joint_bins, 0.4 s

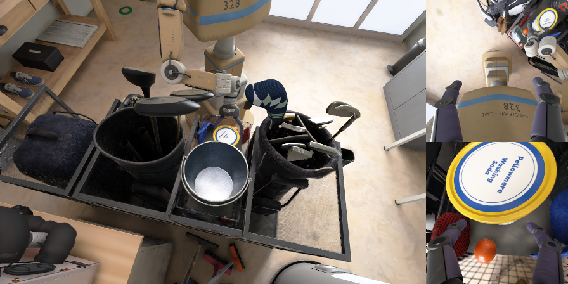R joints 38 29 -60 94 -60 -85 -108, 452 -287 799, 55 -36 -75, -69 -70 -18, 112, tips 0 -64 146, 0 64 147. L joints 168 -14 -128 77 -21 84 -57, 284 -10 1276, 0 0 -100, 0 -100 0, 126, tips 0 75 146, 0 -74 147. Torso joints 528. Camera 771 -607 1612, -36 26 -90, 54 84 3

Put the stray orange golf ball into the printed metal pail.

128 129 127 130 128 133 127 183 128 138 128 128 119 128 128 128 128 128 128 128 128 255 128 128 128 128 128 128 128
